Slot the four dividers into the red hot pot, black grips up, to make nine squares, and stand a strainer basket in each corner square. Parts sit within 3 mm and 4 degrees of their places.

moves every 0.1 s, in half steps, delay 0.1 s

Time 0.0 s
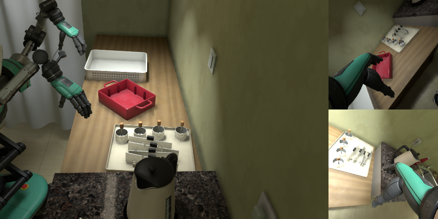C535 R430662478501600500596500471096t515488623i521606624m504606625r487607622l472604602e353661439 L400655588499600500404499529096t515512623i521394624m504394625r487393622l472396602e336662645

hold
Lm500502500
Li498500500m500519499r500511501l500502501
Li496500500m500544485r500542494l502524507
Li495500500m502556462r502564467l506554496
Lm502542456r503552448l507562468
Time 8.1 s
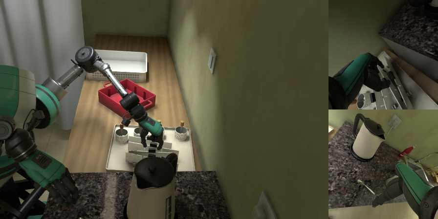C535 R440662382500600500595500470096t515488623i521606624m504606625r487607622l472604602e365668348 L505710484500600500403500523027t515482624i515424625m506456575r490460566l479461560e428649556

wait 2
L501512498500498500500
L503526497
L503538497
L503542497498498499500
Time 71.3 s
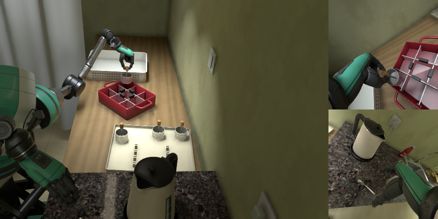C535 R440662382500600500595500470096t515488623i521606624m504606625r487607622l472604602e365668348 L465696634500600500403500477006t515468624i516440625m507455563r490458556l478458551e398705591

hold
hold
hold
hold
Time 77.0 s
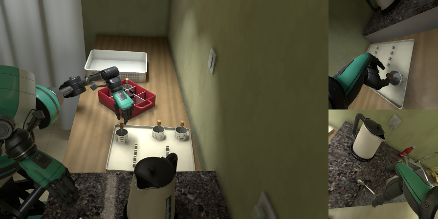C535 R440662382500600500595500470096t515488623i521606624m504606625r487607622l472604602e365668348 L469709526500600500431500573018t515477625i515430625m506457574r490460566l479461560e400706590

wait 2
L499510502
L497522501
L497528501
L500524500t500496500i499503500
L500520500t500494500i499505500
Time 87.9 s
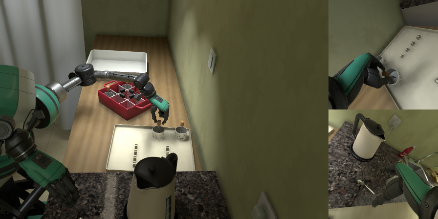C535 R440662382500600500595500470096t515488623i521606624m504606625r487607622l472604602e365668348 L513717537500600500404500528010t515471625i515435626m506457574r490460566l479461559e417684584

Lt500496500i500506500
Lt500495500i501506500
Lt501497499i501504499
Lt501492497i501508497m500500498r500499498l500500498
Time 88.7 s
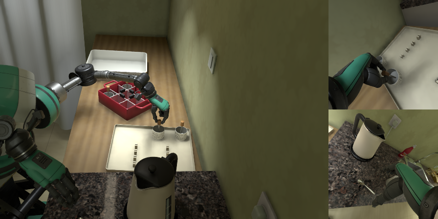C535 R440662382500600500595500470096t515488623i521606624m504606625r487607622l472604602e365668348 L513715537500600500404500528005t515468624i516440626m506456571r490460563l479461557e417684584

L497424503i501511496m500500497r500500497l500500498
L495410515
L489406532t501488497m500500497r500500497l500500498
L483420558
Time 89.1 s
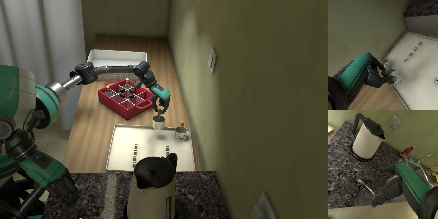C535 R440662382500600500595500470096t515488623i521606624m504606625r487607622l472604602e365668348 L513699539500600500404500528005t515467624i516440625m506456568r490460560l479460555e419680582

L476444580
L473470596m500500497r500499498l500499498
L471486602
L470496604
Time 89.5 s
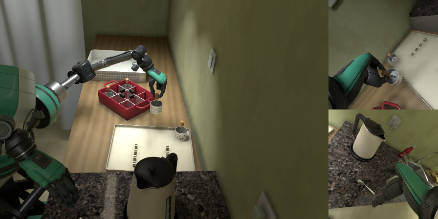C535 R440662382500600500595500470096t515488623i521606624m504606625r487607622l472604602e365668348 L508689556500600500404500528005t515468624i516440625m506456565r491459558l479459552e415679584

L469500606m500499498r499499499l500499499
L469500606
L470500604
L470502604r500498499
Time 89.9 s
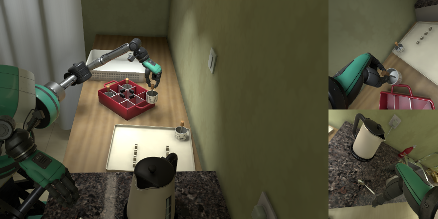C535 R440662382500600500595500470096t515488623i521606624m504606625r487607622l472604602e365668348 L502689579500600500404500529005t515468624i516440625m507455563r490459557l478458551e409684588

L472504604
L472510598
L476514587
L482520561
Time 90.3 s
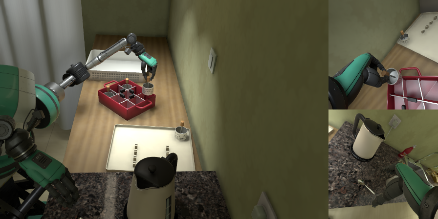C535 R440662382500600500595500470096t515488623i521606624m504606625r487607622l472604602e365668348 L496691600500600500404500529005t515468624i516440625m507455563r490457556l478458551e406685589

L490520537
L494518517
L498512506
L500506500
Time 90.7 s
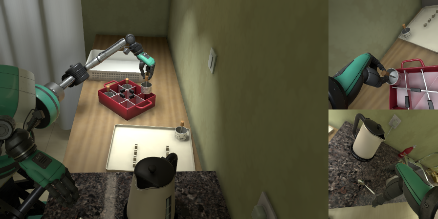C535 R440662382500600500595500470096t515488623i521606624m504606625r487607622l472604602e365668348 L494695607500600500404500529005t515468624i516440625m507455563r490457556l478458551e405687590

hold
hold
hold
hold
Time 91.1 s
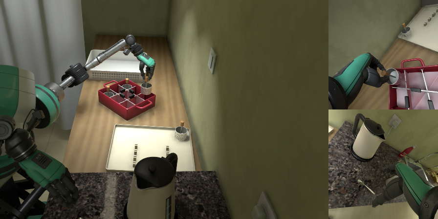C535 R440662382500600500595500470096t515488623i521606624m504606625r487607622l472604602e365668348 L494695607500600500404500528005t515468624i516440625m507455563r490457556l478458551e404687590

hold
hold
hold
hold
L500514500
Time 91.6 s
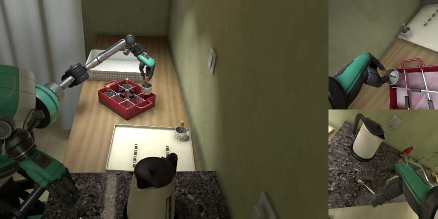C535 R440662382500600500595500470096t515488623i521606624m504606625r487607622l472604602e365668348 L494695607500600500404500528005t515468624i516440625m507455563r490457556l478458551e404687590

L501532498
L500550500
L500556500
L500558500e476520509
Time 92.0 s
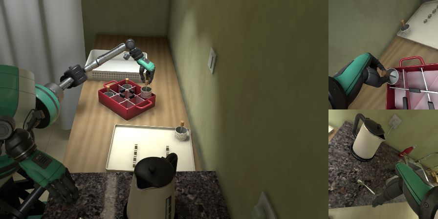C535 R440662382500600500595500470096t515488623i521606624m504606625r487607622l472604602e365668348 L494703607500600500404500528005t515468624i516440625m507455563r490457556l478458551e402690591

L498556499e476514509
L498544499
L500530500
L500516500500500500500
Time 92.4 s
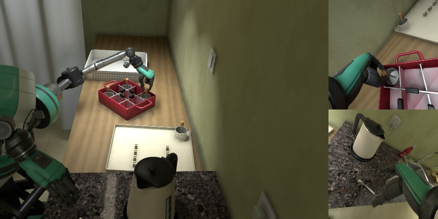C535 R440662382500600500595500470096t515488623i521606624m504606625r487607622l472604602e365668348 L494713607500600500404500528005t515468624i516440625m507455563r490457556l478458551e398693592

L500510500t501491497i501508497
Lt500497499i500503499
L500502500t500501500i500499500
Lt500502500i500499500
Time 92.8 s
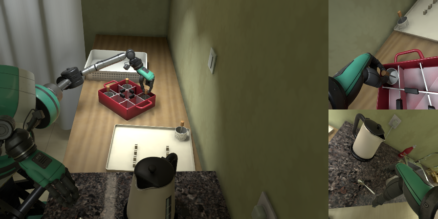C535 R440662382500600500595500470096t515488623i521606624m504606625r487607622l472604602e365668348 L494715607500600500404500528006t515468624i515439625m507455563r490457556l478458551e397694592

Lt500502500i500498500
Lt500502500i500498500
Lt500505500i499495500m500500502r500501501l500501501
Lt500506500i499493500r500501502l500500503
Lm500501507r500502506l500501503
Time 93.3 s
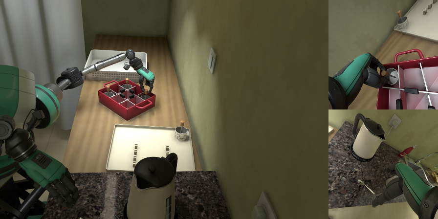C535 R440662382500600500595500470096t515488623i521606624m504606625r487607622l472604602e365668348 L494716607500600500404500528011t515471624i515436625m507455563r490457556l478458551e397694592

Li500497500m500503506r500501504l501502506
Lm500501507r500501506
L498498499m500500505r500501505l500500503
L498494499l500500502
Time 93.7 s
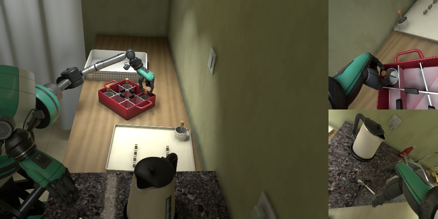C535 R440662382500600500595500470096t515488623i521606624m504606625r487607622l472604602e365668348 L494716607500600500404500528017t515476624i515430626m507457570r490459562l479461557e397694592

L500478500m500500502
L503462497m500500502r500500501
L513450479500498500500l501500501
L528450459500496500500
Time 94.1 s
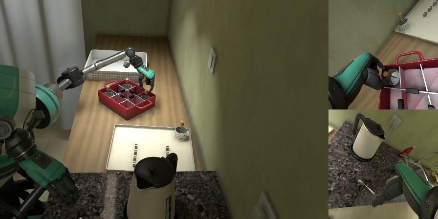C535 R440662382500600500595500470096t515488623i521606624m504606625r487607622l472604602e365668348 L494711606500600500404500528018t515476624i515430626m507457574r490460566l478461559e399693592

L547464433500492500500
L560486414500486500500
L567498406500484500500
L567502406500484500500
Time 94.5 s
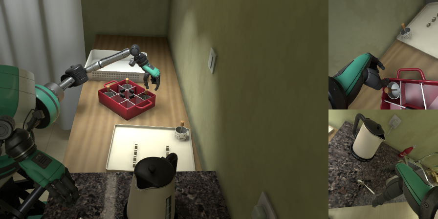C535 R440662382500600500595500470096t515488623i521606624m504606625r487607622l472604602e365668348 L503704594500600500403500523018t515476624i515430626m507457574r490460566l479461559e405688590

L567502406500484500500
L567502406501482498500
L567502406501482498500
L567504406501484498500e559476461
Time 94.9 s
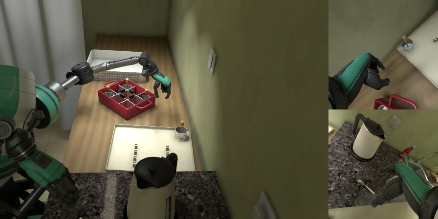C535 R440662382500600500595500470096t515488623i521606624m504606625r487607622l472604602e365668348 L515705576499600500401499512018t515476624i515430626m507457574r490460566l479461559e414682585

L565504406498484499500e564478452
L564504407498484499500
L563502411501486498500
L559506418501490498500
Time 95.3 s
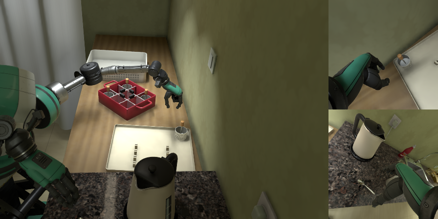C535 R440662382500600500595500470096t515488623i521606624m504606625r487607622l472604602e365668348 L531706554499600500400499498018t515476624i515430626m507457574r490460566l479461559e427677575

L547510435501494498500
L531510458
L516510478
L506508489
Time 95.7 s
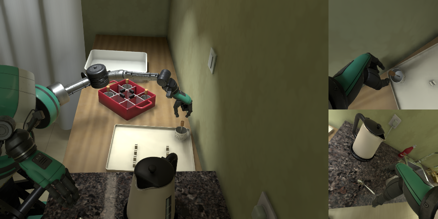C535 R440662382500600500595500470096t515488623i521606624m504606625r487607622l472604602e365668348 L541708540499600501400499493018t515476624i515430626m507457574r490460566l479461559e437673563

hold
hold
hold
hold
hold
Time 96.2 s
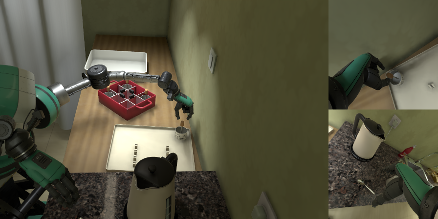C535 R440662382500600500595500470096t515488623i521606624m504606625r487607622l472604602e365668348 L542709539500600501400500493018t515476624i515430626m507457574r490460566l479461559e437674562

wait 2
L500512500
L500524500497500501500
L500528500
L498524499t500497500i500503500
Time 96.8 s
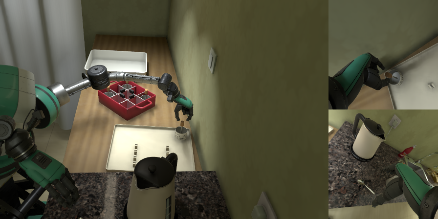C535 R440662382500600500595500470096t515488623i521606624m504606625r487607622l472604602e365668348 L542712539500600500400500493018t515476624i515430626m507457574r490460566l479461559e437674563

L499520497t500495500i500506500
L500516500t500495500
L500508500t500495500i500506500
Lt500496500i500506500
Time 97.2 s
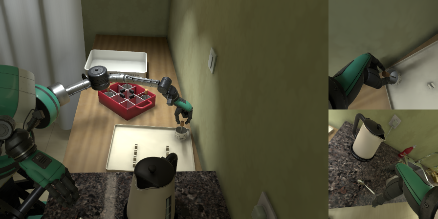C535 R440662382500600500595500470096t515488623i521606624m504606625r487607622l472604602e365668348 L542717539499600500400499493011t515472624i515435626m507457574r490460566l479461559e437676563

Lt500496500i501506500
Lt500496500i501506500
Li501504499
Lt501493498i501508497m500500498r500500498l500500499
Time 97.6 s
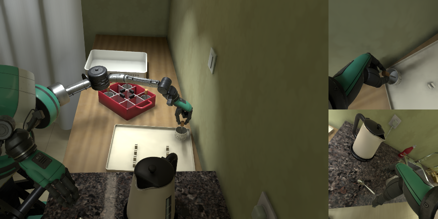C535 R440662382500600500595500470096t515488623i521606624m504606625r487607622l472604602e365668348 L542717539499600499400499493006t515469625i516439626m507457575r490460566l479461559e437676564

L500498500t501488496i502512495m500500497r500500497l500500497
L500484500
L498464499t501487496i502512496m500500497r500500497
L497438501m500500497r500500497l501499498
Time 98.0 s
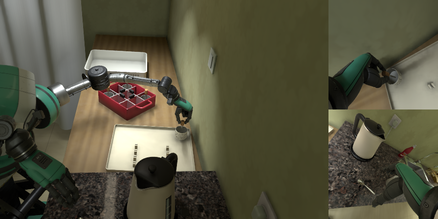C535 R440662382500600500595500470096t515488623i521606624m504606625r487607622l472604602e365668348 L542715539499600499400499493005t515469624i516441625m507457572r490460563l479460557e437676563

L492416504m500500497l501499498
L472408514m500500497r500500497l500499498e484480510
L449416527500504500500
L426442545500514500500m500500497r500499497l500500498
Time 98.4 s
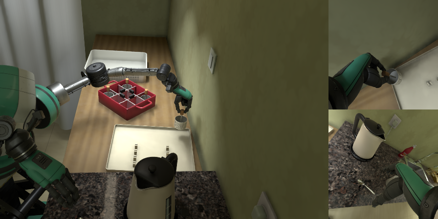C535 R440662382500600500595500470096t515488623i521606624m504606625r487607622l472604602e365668348 L538698540500600499400500494005t515468624i516441625m507456568r490460560l479459554e436671563

L410466555500526500500
L401488558500534500500t502488496m500500497r500499498l500499498
L399498557502538501500
L399502557501540503500m500499497r499499499l500499498
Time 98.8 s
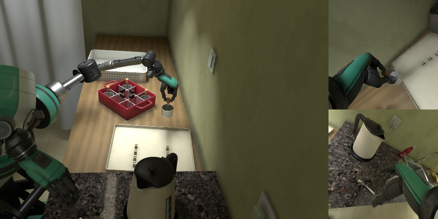C535 R440662382500600500596500470096t515488623i521606624m504606625r487607622l472604602e365668348 L520692551501600500401501513005t515468624i516441625m507456565r491459557l479459552e424674577

L402502556499542502500
L402502556499542502500
L399502557499540502500t502488497r500499499
L399502557499540502500
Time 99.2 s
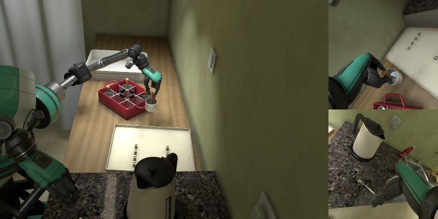C535 R440662382500600500595500470096t515488623i521606624m504606625r487607622l472604602e365668348 L500692563501600500409501541005t515468624i516441625m507455563r490458557l478458551e409684588

L399502557499536502500
L402504556501524503500e446542516
L407506552501512503500e446536512
L428510539e456532506
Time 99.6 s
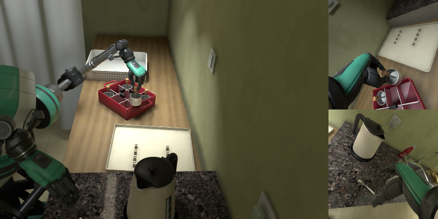C535 R440662382500600500595500470096t515488623i521606624m504606625r487607622l472604602e365668348 L479693575501600500419501558005t515468624i516441625m507455563r490458556l478458551e398694592

L451512528
L474512515
L489510507
hold
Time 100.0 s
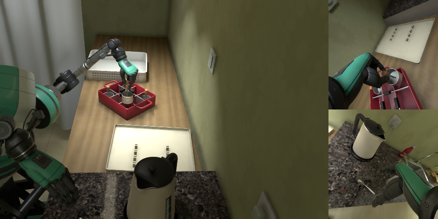C535 R440662382500600500595500470096t515488623i521606624m504606625r487607622l472604602e365668348 L470695580500600500419500559005t515468624i516441625m507455563r490458556l478458551e390700593

hold
hold
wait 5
Lt503487496r500499500
hold
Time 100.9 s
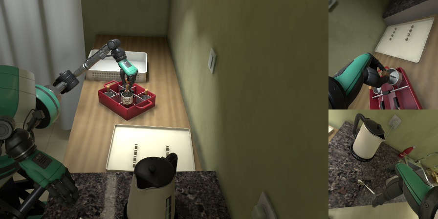C535 R440662382500600500595500470096t515488623i521606624m504606625r487607622l472604602e365668348 L470695580500600500420500559005t515468624i516441625m507455563r490458556l478458551e390700593

hold
L500516500
L499532502498500499500
L499548502
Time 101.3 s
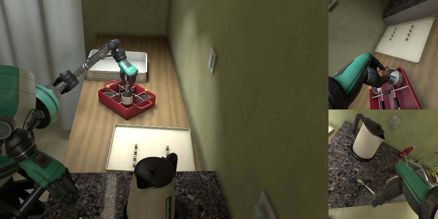C535 R440662382500600500595500470096t515488623i521606624m504606625r487607622l472604602e365668348 L470696580500600500420500559005t516468624i516440625m507455563r490457556l478458551e389701593

L499554502
L500558500
L500556500
L500544500
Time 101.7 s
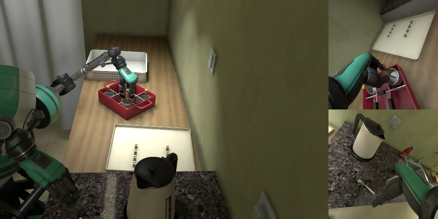C535 R440662382500600500595500470096t515488623i521606624m504606625r487607622l472604602e365668348 L470708581500600499420500559005t516468624i516440625m507455563r490457556l478458551e385706593

L500528500
L500516500
L500508500t501491498i501509498
L498504499t500497499i500503499
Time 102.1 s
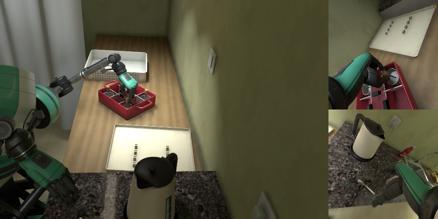C535 R440662382500600500595500470096t515488623i521606624m504606625r487607622l472604602e365668348 L470715580500600499420501559005t516468624i516440625m507455563r490457556l478458551e382709592

L498502499t500501500i500499500
L500502500t500501500
Lt500502500i500498500
Lt500502500i500498500
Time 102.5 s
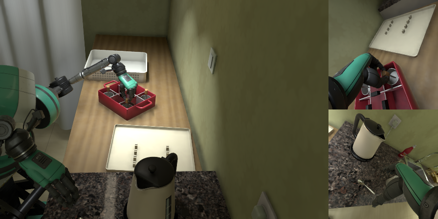C535 R440662382500600500595500470096t515488623i521606624m504606625r487607622l472604602e365668348 L470715580500600499420501559008t516470624i516439626m507455563r490457556l478458551e381709592

Lt500506500i500493500m500500502r500501501l500501501
Lt500506500i500492500r500500503
Lm500501507r500501504l501502505
Li499497500m499500506r500501503l500501504
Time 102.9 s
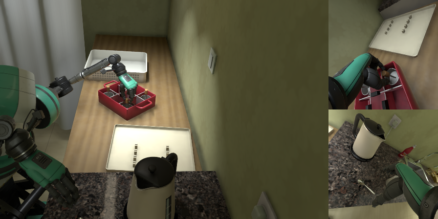C535 R440662382500600500595500470096t515488623i521606624m504606625r487607622l472604602e365668348 L470716580500600499420501559017t516476624i516432626m507455565r490457558l478459552e381709592

Lm499500506r500502506l501502504
L499498502m500500502l501502503
L499494502m500500502r500501505l501501503
L498482499t499500500m500500502r500500502
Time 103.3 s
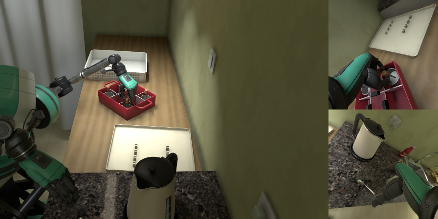C535 R440662382500600500595500470096t515488623i521606624m504606625r487607622l472604602e365668348 L470715581500600499420501559019t516477624i515430626m506456571r490459564l479462557e381709592

L498466499t499502500i500498500
L497442503t499507500i500493500m500500502r500500501l500499501e515476505
L495422509t500513500i500487500m500500502
L485416527t500517500i500484500
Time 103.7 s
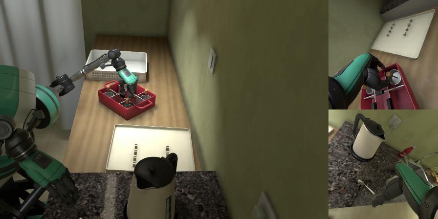C535 R440662382500600500595500470096t515488623i521606624m504606625r487607622l472604602e365668348 L470707581500600499419501559025t515481624i515425626m506456573r490460566l479461559e384706593

L475420544t500516500i500485500l500500501
L463434561
L458446570
L460458571
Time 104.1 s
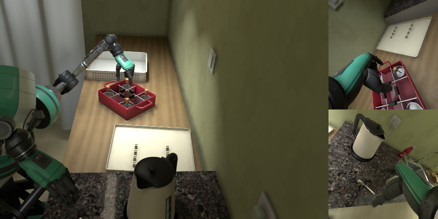C535 R440662382500600500595500470096t515488623i521606624m504606625r487607622l472604602e365668348 L464691591500600499420501559051t514498625i515409626m506456574r490460566l479461560e389701593

L464466564
L474476548e506480502
L483484532e495482503
L490492518e493488502
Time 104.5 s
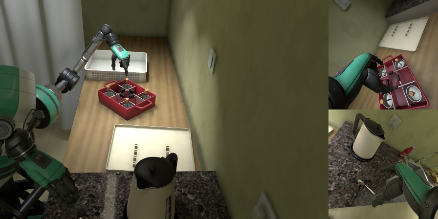C535 R440662382500600500595500470096t515488623i521606624m504606625r487607622l472604602e365668348 L458685603500600499420501559052t514499624i515408626m506456574r490460566l479461560e392697593

L494496511e495492503
hold
L499498502
hold
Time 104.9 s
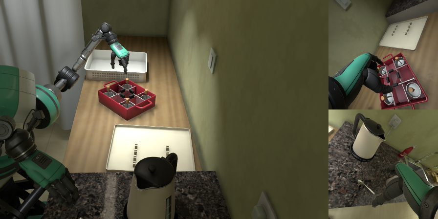C535 R440662382500600500595500470096t515488623i521606624m504606625r487607622l472604602e365668348 L457684605500600499420501559052t514499624i515408626m506456574r490460566l479461560e391695594

hold
hold
hold
hold
